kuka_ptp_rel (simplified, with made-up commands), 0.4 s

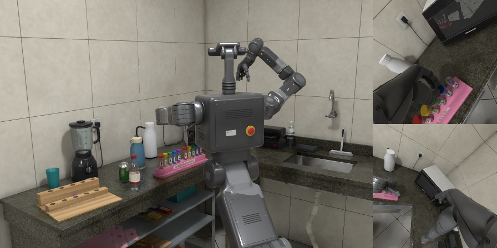R joints 126 63 -72 102 -88 106 -142, 394 -331 538, 0 0 -100, 100 0 0, 96, tips 15 -12 123, 21 106 124, 4 106 125, -13 107 122, -28 104 102. L joints 80 -1 -91 70 43 -79 82, 558 -91 141, 0 0 -100, -100 -9 0, 5, tips 15 -39 122, 24 -59 125, 6 -60 124, -9 -40 61, -21 -40 56. Torso joints 329. Base. Camera -1383 804 681, 90 -39 -19, -40 -92 -1

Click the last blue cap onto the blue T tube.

R: PTP_REL {A1 -0.02, A2 -0.08, A3 -0.03, A4 -0.03, A5 -0.03, A6 -0.01, A7 0.04}
L: PTP_REL {A1 0.75, A2 -0.33, A3 -0.96, A4 -0.48, A5 1.00, A6 0.58, A7 0.37}
L: GRIP(31.0)
L: SET_thumb({thumb_x -0.6, thumb_y 3.6, thumb_z -0.2})
L: SET_index({index_x -0.3, index_y -4.1, index_z 0.7})
L: SET_middle({middle_x -0.1, middle_y -5.4, middle_z -0.1})
L: SET_ring({ring_x -0.1, ring_y -0.1, ring_z 2.7})
L: SET_little({little_x -0.2, little_y 0.9, little_z 2.5})
